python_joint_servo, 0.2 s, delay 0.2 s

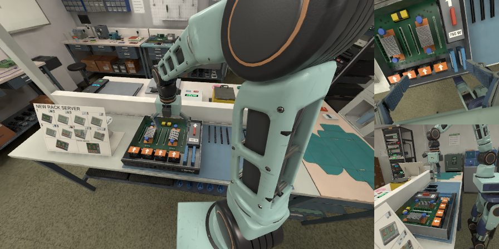R joints -14 14 16 111 -5 56 41, 407 199 228, 0 0 -100, -15 -99 0, 138. Torso joints 441. Base. Head -1 47. Camera 0 134 697, 68 -1 -73, -2 -100 0
arm.servo_j([-0.253, 0.247, 0.271, 1.930, -0.086, 0.975, 0.714])
arm.gripper.move(0.138)
torso.move(0.441)
base.move(0.000, 0.000, 0.000)
head.move(-0.018, 0.820)

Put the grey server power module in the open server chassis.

finish()
